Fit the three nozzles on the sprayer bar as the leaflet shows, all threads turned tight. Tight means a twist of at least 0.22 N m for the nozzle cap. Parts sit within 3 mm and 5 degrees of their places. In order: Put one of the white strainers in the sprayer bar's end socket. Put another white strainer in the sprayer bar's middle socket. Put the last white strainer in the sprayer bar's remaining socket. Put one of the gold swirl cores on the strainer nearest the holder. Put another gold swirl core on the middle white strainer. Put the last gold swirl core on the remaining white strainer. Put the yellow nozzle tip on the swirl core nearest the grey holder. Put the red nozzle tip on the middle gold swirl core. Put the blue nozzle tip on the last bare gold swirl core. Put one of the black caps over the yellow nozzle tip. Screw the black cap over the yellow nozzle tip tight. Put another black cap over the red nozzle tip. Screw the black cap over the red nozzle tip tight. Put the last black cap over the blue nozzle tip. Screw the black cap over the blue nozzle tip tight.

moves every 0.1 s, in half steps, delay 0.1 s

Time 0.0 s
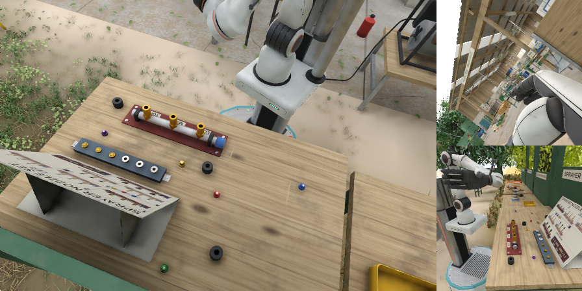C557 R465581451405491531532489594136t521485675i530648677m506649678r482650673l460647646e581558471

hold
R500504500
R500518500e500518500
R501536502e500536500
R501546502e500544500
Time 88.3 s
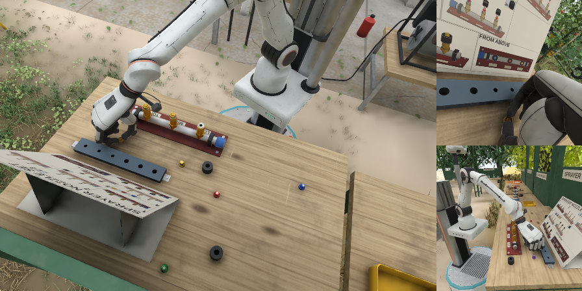C557 R433694373501600500412501452002t524549655i526581657m509562599r486557588l470557580e539586445

R503496501
R503494501
R500492500
R500490500
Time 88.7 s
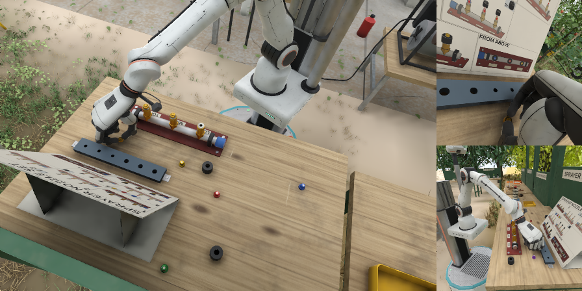C557 R433694373501600500412501452001t524549655i526581657m509562597r486558586l469557578e539586445

R501486502
R504482501
R511476503
R522472503500498500500
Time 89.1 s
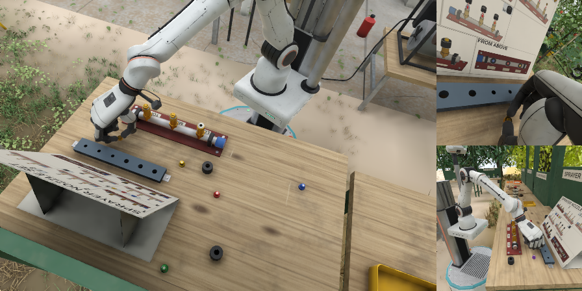C557 R434691373501600500412501452001t524549655i526581657m509562597r486558586l469557578e540585445

R535468503
R545466502500498500500
R556464504500498500500
R565460506500496500500
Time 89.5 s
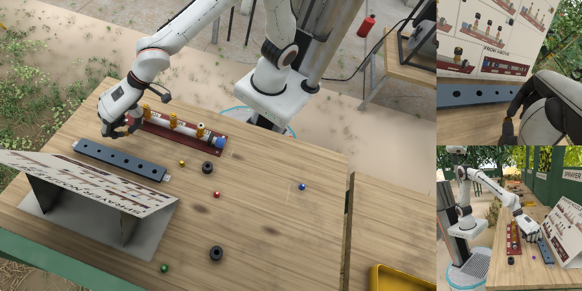C557 R441684373500600500413500451001t524549655i526581657m509562597r486558586l469557578e546582448

R575456505
R582456505501496497500
R589458506501496497500
R590458506
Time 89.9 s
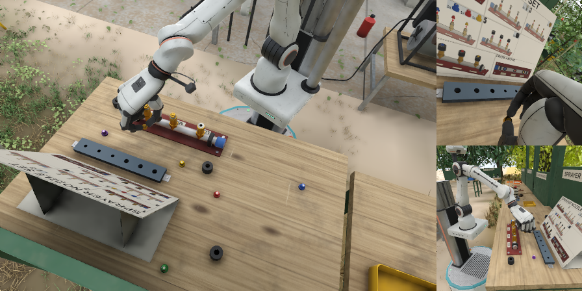C557 R458675374500600500414500448001t524549655i526581657m509562597r486558586l469557578e560576455

R592460505501496497500
R593462507
R593466507501496496500
R589472506
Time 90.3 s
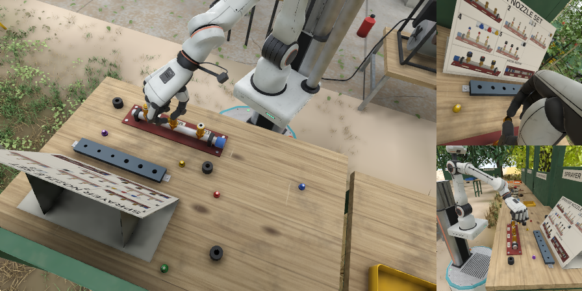C557 R476668376499600500415499447001t524549655i526581657m509562597r486558586l469557578e575573466

R583482504501496497500
R575490505501496497500
R565504504
R549516503501498496500
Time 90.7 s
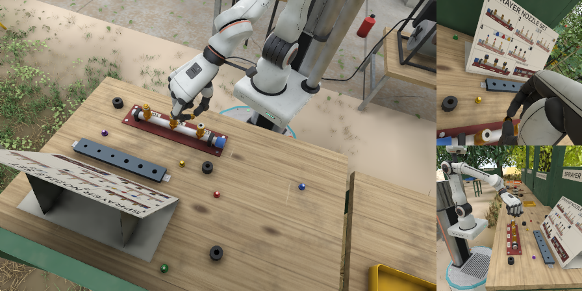C557 R495663377499600500417499445001t524549655i526581657m509562597r486558586l469557578e585573476

R530526501
R513528502499498498500
R504524501
R501516502
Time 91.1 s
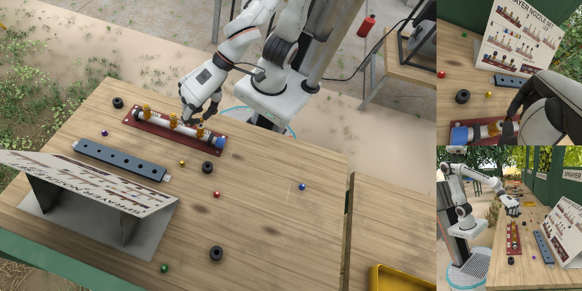C557 R501669378500600500417500444001t524549655i526581657m509562597r486558586l469557578e586573479

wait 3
R500500500
hold
R500502500
R499504503
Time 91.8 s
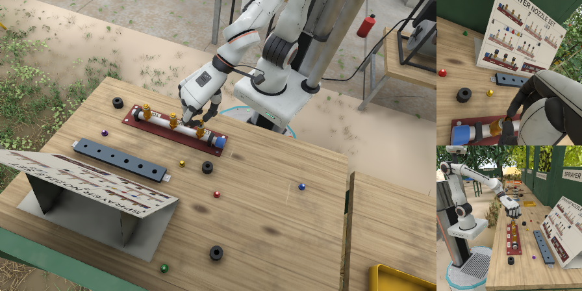C557 R501670377501600500417500444001t524549655i526581657m509562597r486558586l469557578e586573479

R499506503
R500504500
R500504500
hold
